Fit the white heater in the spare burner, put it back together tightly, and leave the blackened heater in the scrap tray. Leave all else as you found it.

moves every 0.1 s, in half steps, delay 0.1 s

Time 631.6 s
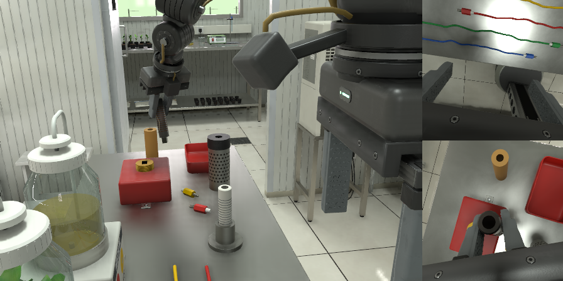C519 R465565491478592531583500556025e517471507 L527543312500600500492500600110e578451284

R574538579437540470500
R567544575435540476500
R563550571434540479500
R556558567432538484500
R550568560433538488500
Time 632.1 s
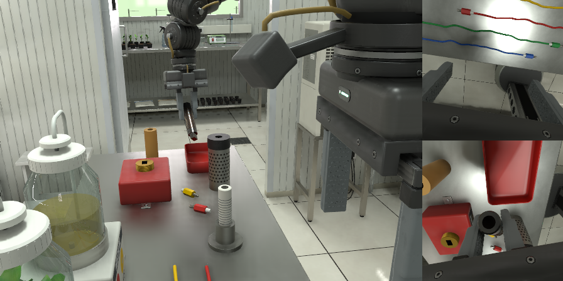C519 R482575511505598479597500525025e533484546 L527543312500600500492500600110e578451284

R542576553437536493500
R531590540453528498500
R518596525471518502500
R510590510487508500500
R503570501496504500500
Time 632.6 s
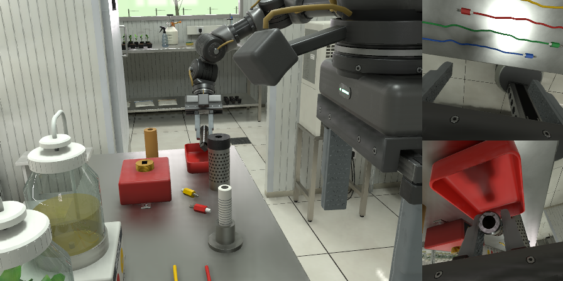C519 R491595523500578437600500499025e548506562 L527543312500600500492500600110e578451284

R499548498
R500530500
R500514500
hold
hold
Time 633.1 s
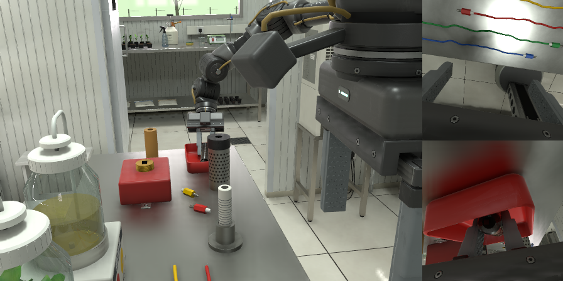C519 R491606523499576435600500498025e547513560 L527543312500600500492500600110e578451284

hold
R502500499502498499513
hold
R500498500
R500494500
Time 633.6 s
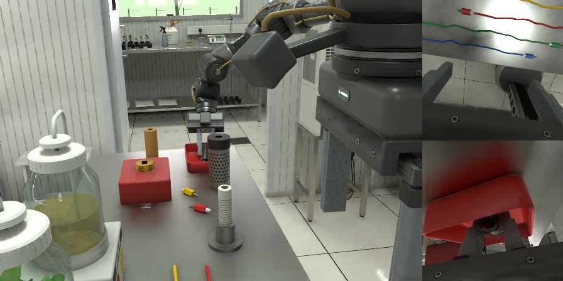C519 R491607523499576435600500498028e546513560 L527543312500600500492500600110e578451284

R500480500
R500462500
R499432498
R502410492500500500512
R504404469504500500500
